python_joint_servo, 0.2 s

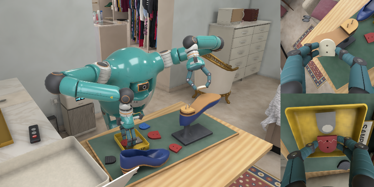R joints 107 88 -80 123 95 -79 64, 440 -268 36, 1 -1 -100, 100 -8 1, 46, tips 0 -32 146, 12 32 147, -12 31 147. L joints 130 76 -67 127 -96 82 -52, 506 119 254, 59 -16 -79, -61 -73 -31, 41, tips 0 29 145, 12 -28 146, -12 -29 146. Torso joints 369. Base. Camera 1179 -671 665, -76 49 -41, 54 84 0
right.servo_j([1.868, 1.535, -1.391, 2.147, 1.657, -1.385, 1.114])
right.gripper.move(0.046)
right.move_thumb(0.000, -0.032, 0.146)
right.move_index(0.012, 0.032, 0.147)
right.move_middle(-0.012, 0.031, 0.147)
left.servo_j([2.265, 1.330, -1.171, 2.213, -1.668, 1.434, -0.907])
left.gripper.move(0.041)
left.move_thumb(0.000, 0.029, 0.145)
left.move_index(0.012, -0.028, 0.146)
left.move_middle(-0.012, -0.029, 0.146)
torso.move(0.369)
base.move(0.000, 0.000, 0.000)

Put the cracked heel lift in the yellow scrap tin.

right.servo_j([1.869, 1.531, -1.403, 2.144, 1.655, -1.379, 1.113])
right.gripper.move(0.050)
right.move_thumb(0.000, -0.034, 0.146)
right.move_index(0.012, 0.035, 0.147)
right.move_middle(-0.012, 0.034, 0.147)
left.servo_j([2.255, 1.329, -1.176, 2.216, -1.676, 1.427, -0.904])
left.gripper.move(0.026)
left.move_thumb(0.000, 0.018, 0.142)
left.move_index(0.012, -0.019, 0.144)
left.move_middle(-0.012, -0.019, 0.145)
torso.move(0.372)
